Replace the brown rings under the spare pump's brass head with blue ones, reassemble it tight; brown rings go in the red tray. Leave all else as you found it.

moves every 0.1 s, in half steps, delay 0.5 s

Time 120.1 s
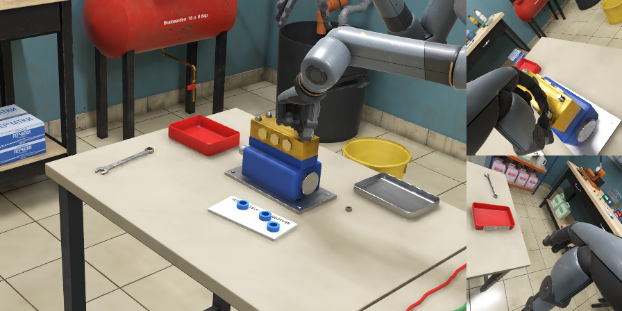C525 R546630732501600500400501501096t517487622i529606623m506607625r482607621e630646753 L538660619500600499547499412000t517467607i525443609m506456570r487460562e627599566

L505502501498402501500t500501500i500499500
L504502502498434501500
L502502503500478500500t500503500i500498500
L498502501500532500500t500503500i500497500
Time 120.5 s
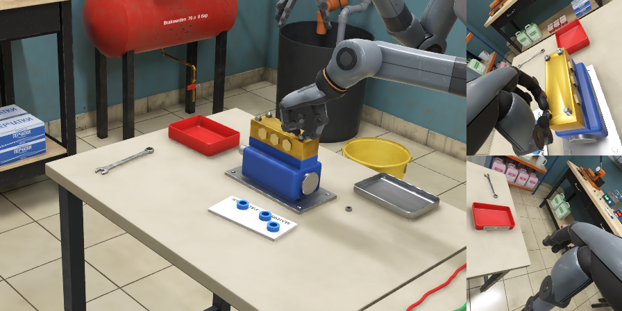C525 R546630732501600500400501501096t517487622i529606623m506607625r482607621e630646753 L539660619501600499594499466000t516467608i525443609m506456567r487460559e639605566

L497502499500576500500t501506500i501494500m500500501r500500501
L498500501500596500500m500500504r500500504
L498498501502602499500t501502500m500500505r500500505
L497498502503600501500t501499500m500500505r500500505e465420470
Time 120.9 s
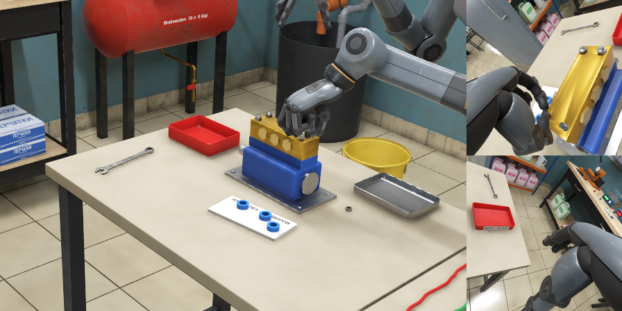C525 R546630732501600500400501501096t517487622i529606623m506607625r482607621e629646753 L539660619500600500598500521002t516467608i525442609m506456568r487460560e640620574

L497498502503594501500t501499500i500501500m500500504r500500504
L497498502501594502500t500495500i499505500
L497496502503600501500
L499496505502602499500t500496500i500505500
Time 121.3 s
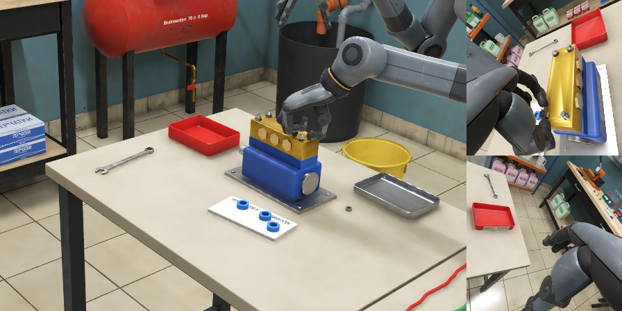C525 R547630732500600500400500501096t517487622i529606623m506607625r482607621e630646753 L539661619501600499594499467010t517473607i525437609m506457570r487460562e641610568

L501496506502602499500i499505500
L500498504502574499500t500498500i500501500
L499498503502532499500t501498498i500505497m500500499r500500499
L502500499500478500500t501491495i499511493m500500497r500500497
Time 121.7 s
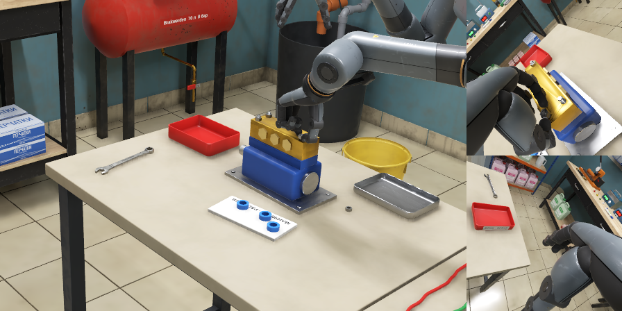C525 R546630732500600500400500501096t517487622i529606623m506607625r482607621e630646753 L538660619500600499549499413006t517470608i525439609m506457575r487460567e631598564

L502502496500430500500t502487493i499514491
L502500496499404498500i499512493m500500497r500500497
L502502496499398498500t504486493i499513492m500500497r500500497
L502502496500400500500t506484491i499515490m500500497r500500497e569502486
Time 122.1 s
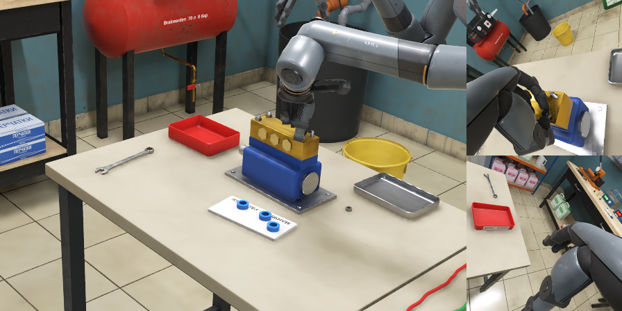C525 R546630732501600500400501501096t517487622i529606623m506607625r482607621e630646753 L538660620499600500492500400002t517468608i525442610m506457575r487460567e617602570

L503502498501402502500m500500497r500500497e566534500
L504500500501402502500t507482491i499517490m500500497r500500497
L504500500500400500500t506483491i499516490m500500497e539576530
L505500501500398500500t503492497i499508496m500500499r500500499
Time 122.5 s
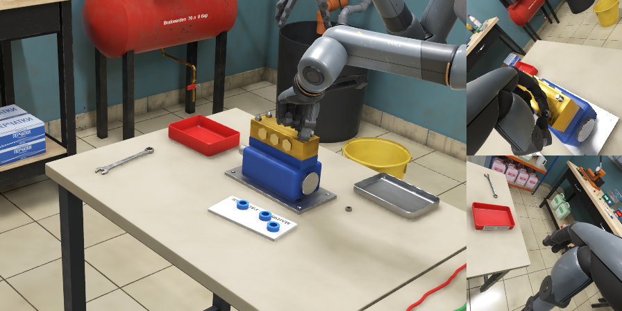C525 R547630732501600500400501501096t517487622i529606623m506607625r482607621e630646753 L538660619500600499542499409000t514467607i525444608m506456572r487460564e626600566

L505502501498398501500t500500499i500500499m500500502r500500502
L505500501499424503500t500501499i500499499
L504500502501464502500t500503500i500498500
L501502502500488500500t500504500i500498500
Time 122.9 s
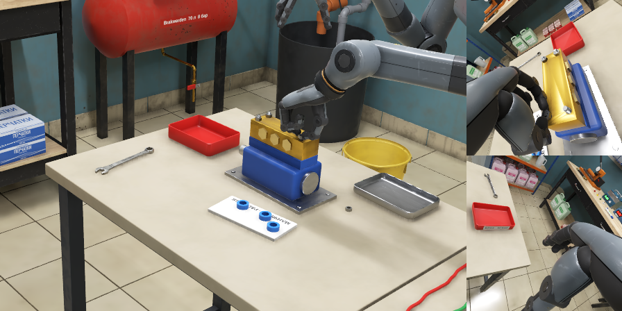C525 R546630732501600500400501501096t517487622i529606623m506607625r482607621e630646753 L538660619501600499592499460000t514466607i525444609m506456568r487460560e638604565

Lt500504500i500496500
hold
Lt501501500i500496500m500500502r500500502
Lt502501501m500500504r500500503
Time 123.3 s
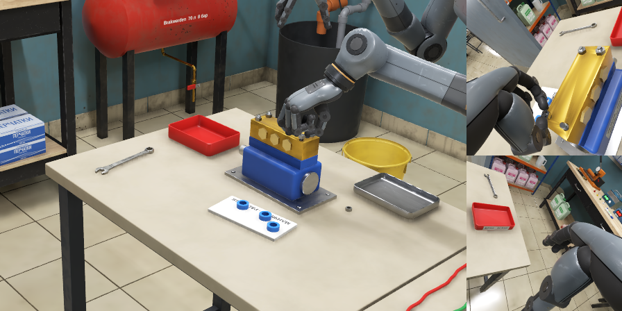C525 R546630732501600500400501501096t517487622i529606623m506607625r482607621e630646753 L539660619500600500598500521001t514467606i525443608m506456569r487460561e641621575

L500500500500528500500t502500501i500498501m500500504r500500504
L497500499500568500500t502500501m500500503r500500503
L498500501500594500500m500500502r500500502
L498500501502600499500
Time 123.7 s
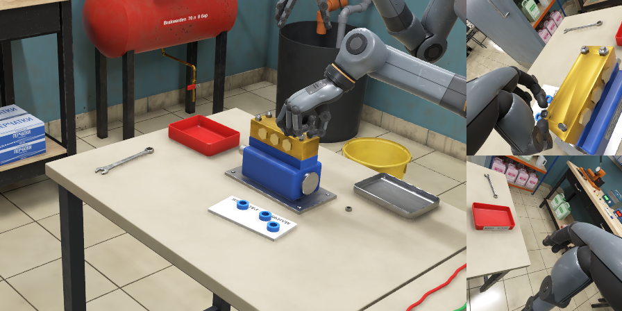C525 R546630732501600500400501501096t517487622i529606623m506607625r482607621e630646753 L539660619500600500597500523007t514471606i525439608m506456569r487460561e640622576

L497500502503600501500r500500501
L497498502503596501500
L497498502502594499500t501495500i500505500e449468496
L498498504502596499500
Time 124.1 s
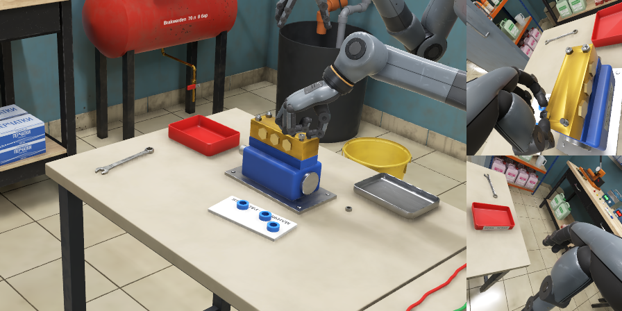C525 R546630732501600500400501501096t517487622i529606623m506607625r482607621e630646753 L539660619500600499600500499008t516471607i525437609m506456573r487460565e641617572

L500498504503602501500t500496500i499505500
L500496504503604501500t500502500i500505500
L500498504502584499500t500500499i500504498
L500498504502546499500t501492496i499510494m500500498r500500498
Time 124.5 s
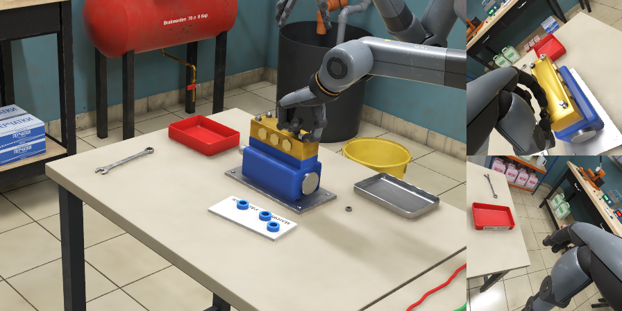C525 R546630732500600500400500501096t517487622i529606623m506607625r482607621e630646753 L539661619500600499574499433008t517471608i525437609m506457575r487460566e635599564

L500500500499496498500t502484492i499514489m500500497r500500497
L501500497499442498500t502484492i499514490
L501500495500408500500t503485493i499514492m500500497r500500497
L504500495500400500500t504485493m500500497r500500497
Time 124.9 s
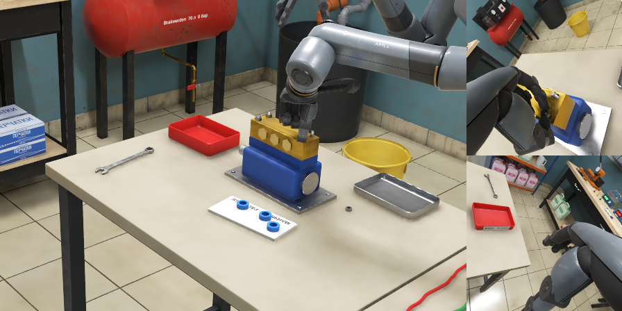C525 R546630732500600500400500501096t517487622i529606623m506607625r482607621e630646753 L538660620499600500502500400003t517469608i525442610m506457575r487460567e622602569

L503502498500400500500t505483492i499516490m500500497e569490479
L503502498500402500500t505483490i499517488m500500497r500500497e565522496
L506502499500402500500m500500497
L505500501501400502500t505482490m500500497r500499497e545570524
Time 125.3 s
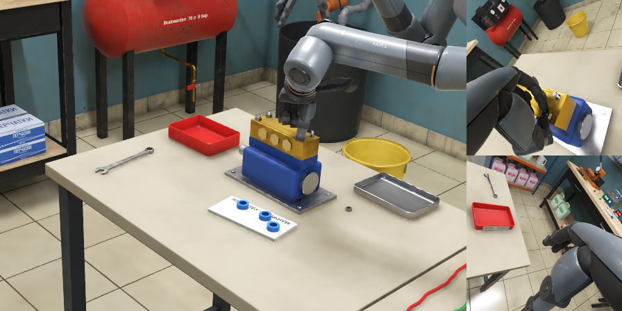C525 R546630732501600500400501501096t517487622i529606623m506607625r482607621e630646753 L538660620500600499519499402001t516467607i525443608m506456572r487460564e621602569

L505500501501400502500t503489495i499511494m500500499r500500499
L505500501500400500500t501498499i500502499m500500501r500500501
L504500502498412501500t500501500i500499500m500500502
L503500505498450501500t500502500i500498500
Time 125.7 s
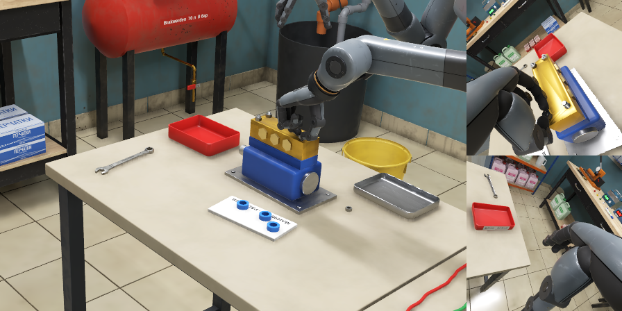C525 R546630732501600500400501501096t517487622i529606623m506607625r482607621e630646753 L538660619501600499580499440000t516466607i525443609m506456568r487460560e635601565

Lt500503500i500497500
Lt500503500i500497500
L501500497t501504500i501495500m500500502r500500502
Lm500500504r500500504
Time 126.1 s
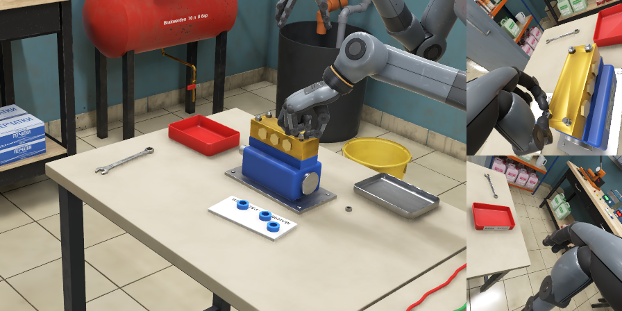C525 R546630732501600500400501501096t517487622i529606623m506607625r482607621e629646753 L539660618501600500600499509000t516467607i525443609m506456567r487460559e641617572

Lt501501500m500500505r500500505
L498502501500512500500t501500500m500500504r500500504
L498506501500544500500m500500503r500500503
L497508499500574500500
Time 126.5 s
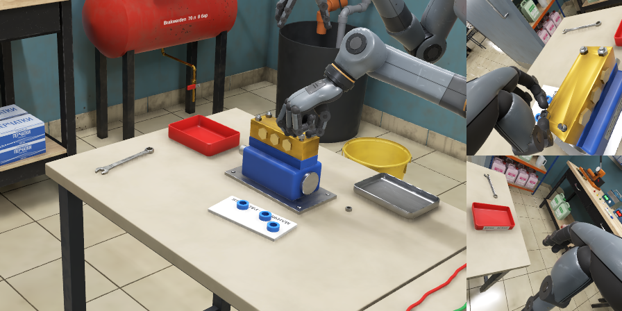C525 R546630732501600500400501501096t517487622i529606623m506607625r482607621e630646753 L539660619500600500597500522005t515469607i525440609m506456568r487460560e640622576

L498506501500584500500
L498500501503586501500
L498500501503586501500
L497498502501572502500t500496500i499505500
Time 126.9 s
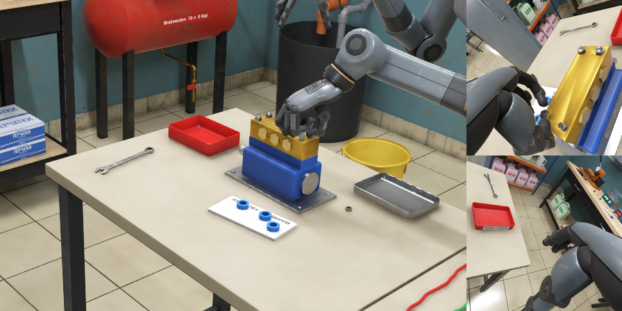C525 R546630732501600500400501501096t517487622i529606623m506607625r482607621e630646753 L539660619500600500599500514008t517471607i525436609m506457573r487460565e640621575

L498498501501538502500
Lt500496500i499505500
L501498502502502499500t500502500i499505500
Li499505500
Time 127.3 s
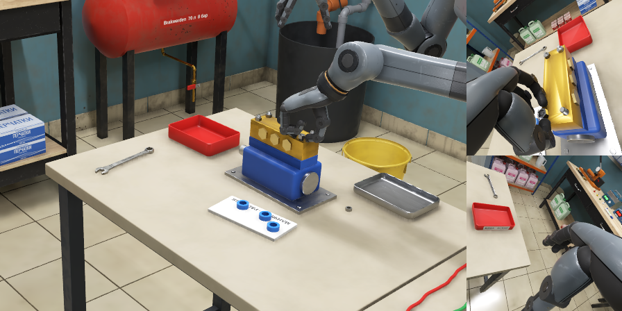C525 R547630732500600500400500501096t517487622i529606623m506607625r482607621e630646753 L539661619500600499592499461008t517471607i525436609m506457574r487460567e640608567

Lt501501499i500501499
Lt501496499i500501498m500500499r500500499
Lt501493498i500503497m500500497r500500497
L502500499
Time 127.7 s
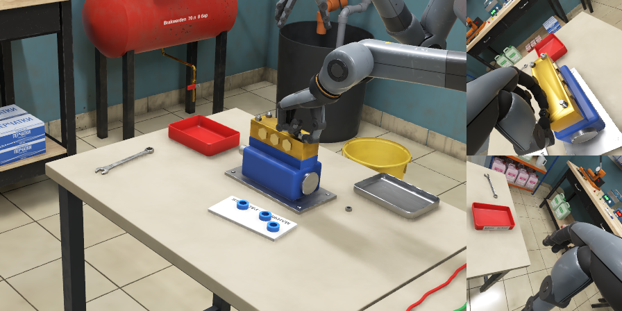C525 R546630732501600500400501501096t517487622i529606623m506607625r482607621e630646753 L538661619499600500575500433003t517468608i525442609m506457574r487460567e636600564

Lt501493498i500505498m500500497r500500497
Lt501495498m500500497r500500497
Lt501498499i500503499m500500497r500500497
Lm500500497r500500497
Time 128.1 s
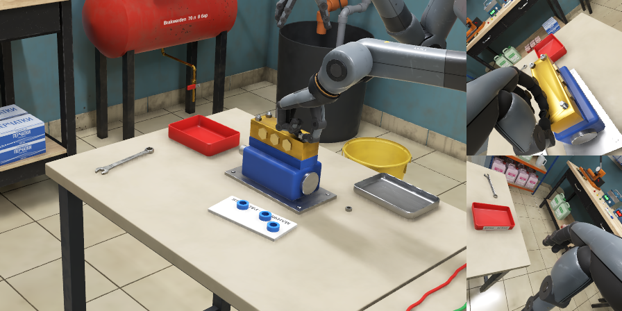C525 R546630732501600500400501501096t517487622i529606623m506607625r482607621e630646753 L538661619500600500574500433003t517469607i525444608m506456574r487460566e635600564

L500498500m500500497r500499498
L500496500i500502499m500499498
L500494500
L500494500
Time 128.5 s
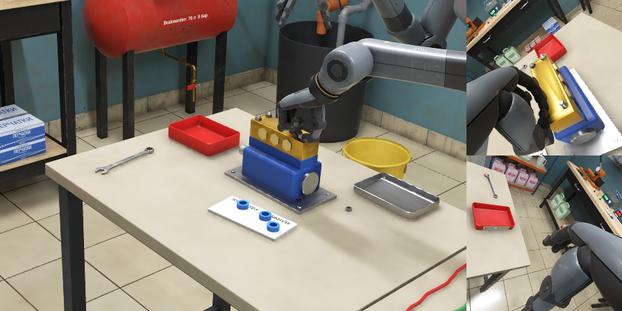C525 R546630732501600500400501501096t517487622i529606623m506607625r482607621e630646753 L538661619500600500574500433001t517468607i525444608m506456570r487460563e635600564

L500496500
L500496500
L500494500
L500492500
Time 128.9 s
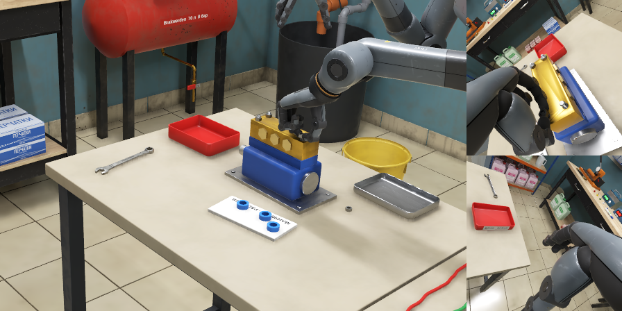C525 R546630732501600500400501501096t517487622i529606623m506607625r482607621e630646753 L538661619500600500574500433002t517468607i525444609m506456567r487459560e635600564

L501490502
L501488502
L502488499
L500490500
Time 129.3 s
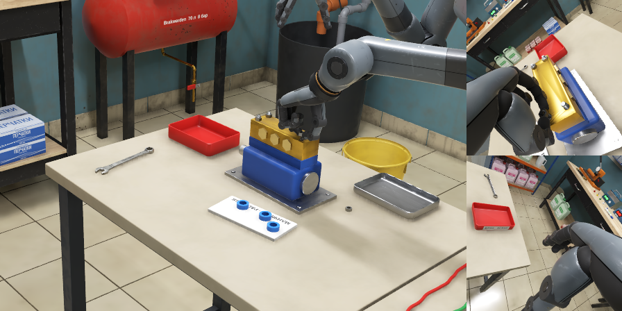C525 R546630732501600500400501501096t517487622i529606623m506607625r482607621e630646753 L538660619500600500574500433002t517468607i525444609m506456566r487459560e635599564

hold
L500498500
hold
hold
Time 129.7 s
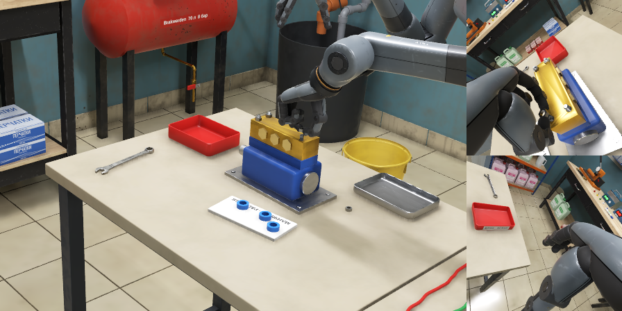C525 R546630732501600500400501501096t517487622i529606623m506607625r482607621e630646753 L538657619500600500574500433002t517468607i525444609m506456566r487459560e635598564

L517486490500498500500
L536480478500496500500
L559508467499494498500
L574546460500492500500t500496499i500503498
L570578460500492500500i500504498m500500499r500499499
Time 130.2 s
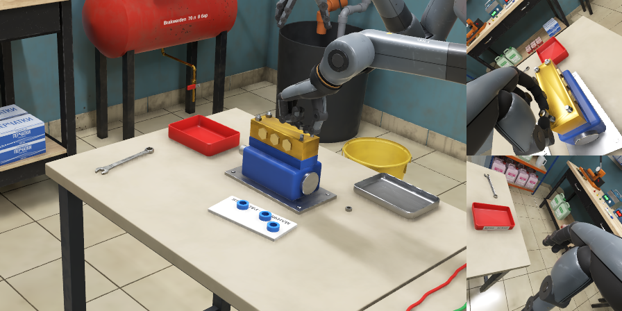C525 R546630732501600500400501501096t517487622i529606623m506607625r482607621e630646753 L538656619500600500574500433002t517468607i525444609m506455566r487459560e636598563

L555596467500494500500t500497499i500503499
L541608475500496500500
L529610482500496500500
L520596490m500500501
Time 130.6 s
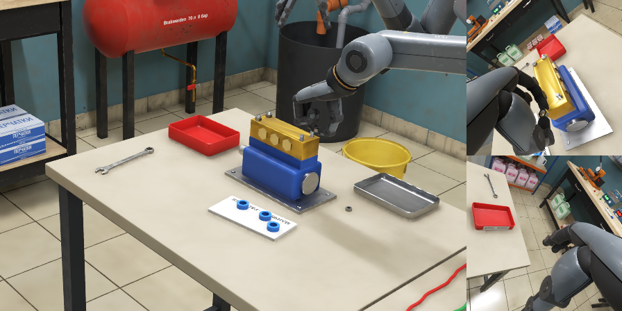C525 R546630732501600500400501501096t517487622i529606623m506607625r482607621e630646753 L548657614500600500577500436002t517468607i525444609m506455566r487459560e643591561

L511576496
L504552500t501496499i500504498
L503532501t501497499i500503498
L500514500
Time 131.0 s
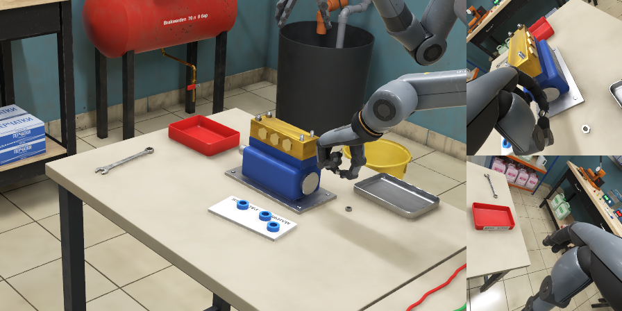C525 R546630732501600500400501501096t517487622i529606623m506607625r482607621e630646753 L559678607500600500579500439002t516468607i525444609m506455566r487458559e654594562

hold
Lr500500501
hold
hold
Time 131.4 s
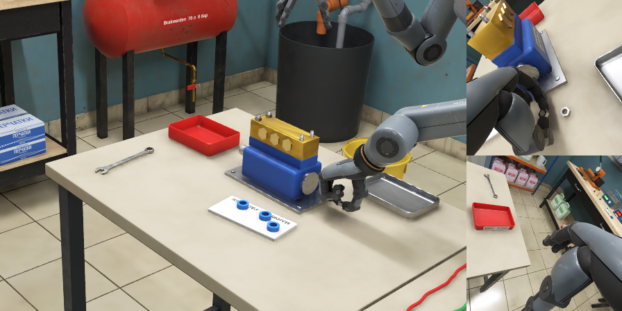C525 R546630732501600500400501501096t517487622i529606623m506607625r482607621e630646753 L561693606500600500580500440002t516468607i525444609m506455567r487458559e655604565

hold
L500502500
L500506500
L500508500
L500510500
L500510500
L500510500
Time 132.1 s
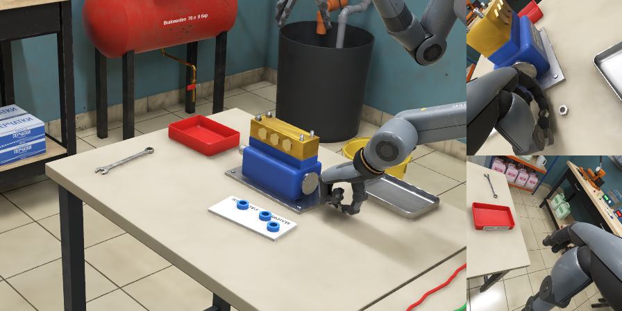C525 R546630732501600500400501501096t517487622i529606623m506607625r482607621e630646753 L561694606500600500580500440002t516468607i525444609m506455567r487458559e655605566

L500510500
L500500500
Li500503499m500500499r500500499
Lt501496499
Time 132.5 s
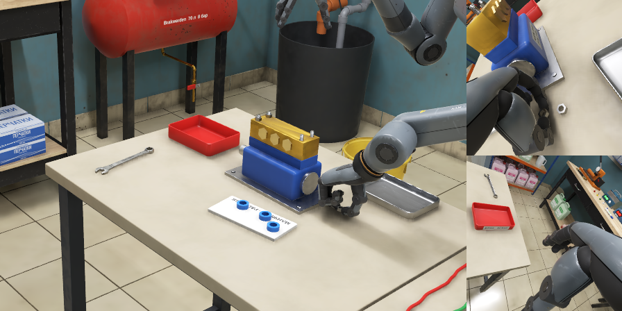C525 R546630732501600500400501501096t517487622i529606623m506607625r482607621e630646753 L561696606500600500580500440002t516468607i525444609m506455567r487458560e655606566

Li500504499m500500498r500500498
hold
hold
hold
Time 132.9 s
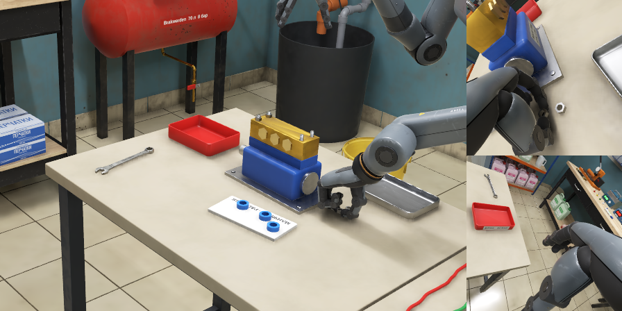C525 R547630732500600500400500501096t517487622i529606623m506607625r482607621e630646753 L561697606500600500580500440002t516468607i525444608m506455567r487458560e654607566

Lt501498499i500501499
L502500499t500501500i500499500
hold
Lt500502500i500498500
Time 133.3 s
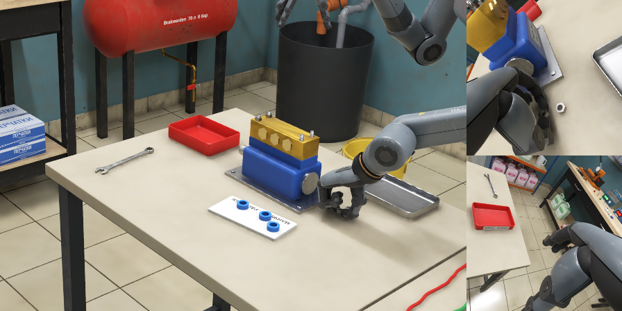C525 R546630732501600500400501501096t517487622i529606623m506607625r482607621e630646753 L561697606500600500580500440002t516468607i525444609m506455565r487458558e654607566

Lt500502500i500497500
Lt500505500i500494500m500500501r500500501
Li501492500m500501505r500501505
Lt501501500i501492500m500500506r500502506
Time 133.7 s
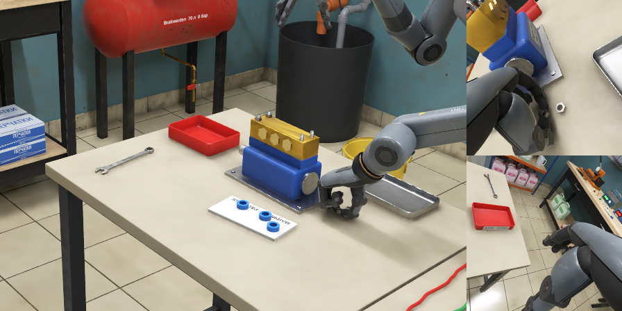C525 R546630732501600500400501501096t517487622i529606623m506607625r482607621e630646753 L561697606500600500580500440003t516469607i525444609m506455565r487458557e654607566

Li501494500m500500506r500501506
Li500499500m500500505r500501504
Li500502500m500500504r500500503
Lm500500503
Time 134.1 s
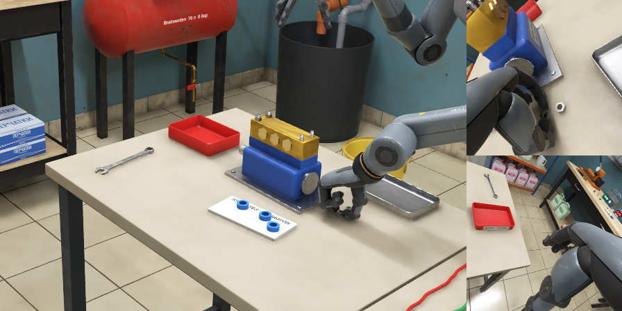C525 R546630732501600500400501501096t517487622i529606623m506607625r482607621e630646753 L561697606500600500580500440007t516472607i525440609m506455565r487458558e654607566

Lt500499501
Lr500500501
L500498500
L501478502t500500499i500501500
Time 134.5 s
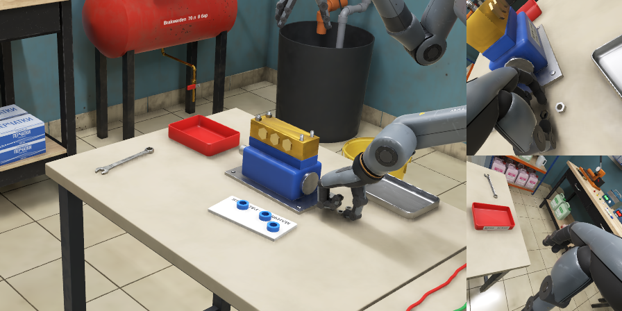C525 R546630732501600500400501501096t517487622i529606623m506607625r482607621e630646753 L561697606500600500580500440012t517473607i526433609m506456572r487460565e654607566

L499452503t500500499i500500501
L494424506500502500500
L488402512500506500500
L484392519499510498500t500500501
L478392525499514498500
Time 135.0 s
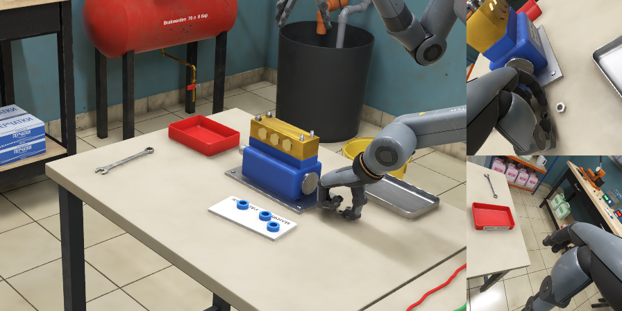C525 R546630732501600500400501501096t517487622i529606623m506607625r482607621e630646753 L561697606500600500580500440010t517472608i526435608m506456575r487460567e654607566

L470400535502518499500
L458408546502524499500
L446436558500530500500
L434466568500536500500
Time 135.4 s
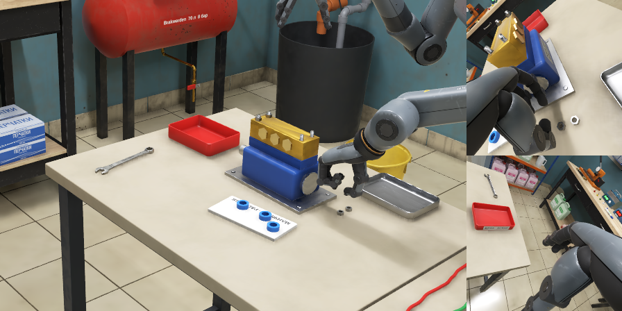C525 R547630732501600500400501501096t517487622i529606623m506607625r482607621e630646753 L560681607499600500579500438010t517472607i526435609m506456575r487460567e654597562

L427486577502540499500
L423494581502544499500
L421498585500544500500
L422498587501542502500
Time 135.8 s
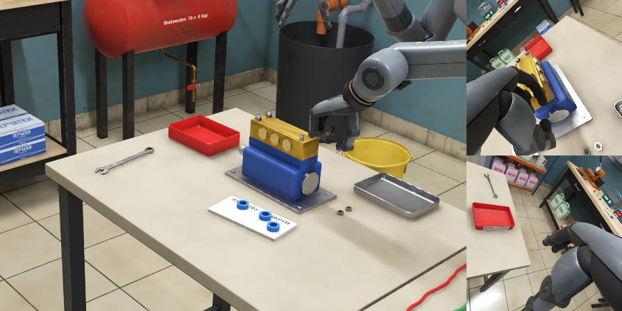C525 R547630732500600500400500501096t517487622i529606623m506607625r482607621e630646753 L553659615500600500570500428010t517472608i526435609m506456575r487460567e646585560

L434500577501538502500
L447502560499530503500
L468510536499518503500
L488518512
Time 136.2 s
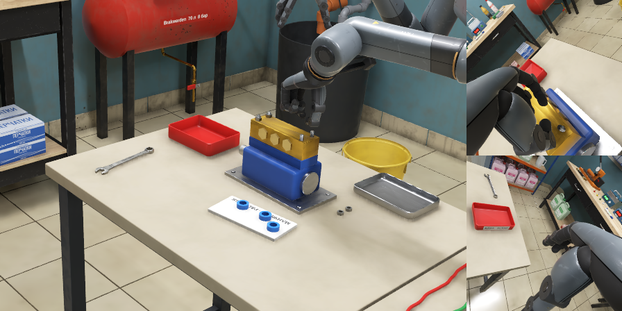C525 R546630732500600500400500501096t517487622i529606623m506607625r482607621e630646753 L538655630501600500546500411010t517472608i526435609m506456575r487460567e625599566

L500516500
L502506499
hold
hold
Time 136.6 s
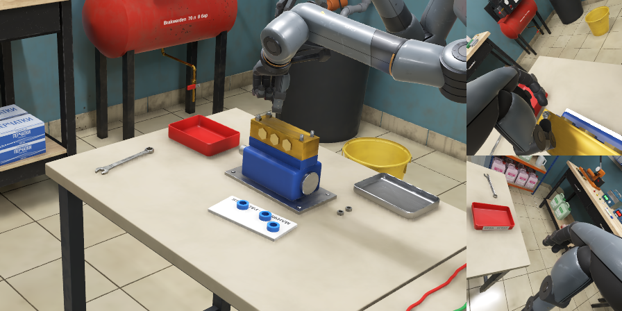C525 R546630732501600500400501501096t517487622i529606623m506607625r482607621e630646753 L524655647501600500519500402010t517472608i526435609m506456575r487460567e603607581

L498508501500502500500
L499514498i500501499
L500514500t500499500
L500512500t500498500i500503500
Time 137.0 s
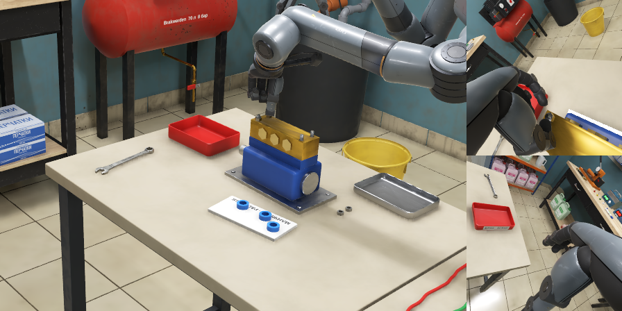C525 R547630732501600500400501501096t517487622i529606623m506607625r482607621e630646753 L522658649500600500516500401010t517472608i526435609m506456575r487460567e602608583

Lt500496500i499505500
L500502500500498500500t500496500
Li499505500
Lt500503500i499505500
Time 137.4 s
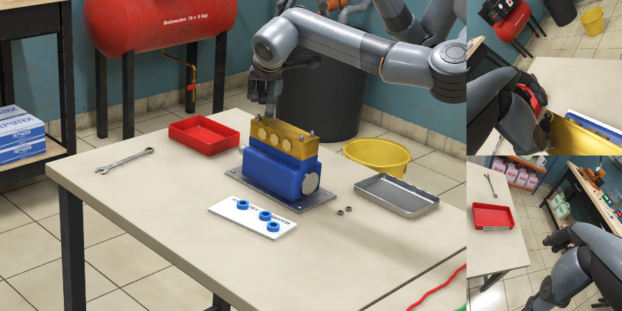C525 R546630732501600500400501501096t517487622i529606623m506607625r482607621e630646753 L522660649500600500515500401010t517472608i526435609m506456575r487460567e601609584

Li499505500
L500500500500494500500t500501500i500501500
L501500497500464500500t501494498i500504497m500500499r500500499
L500500496500434500500t501488495i499508494m500500497r500500497
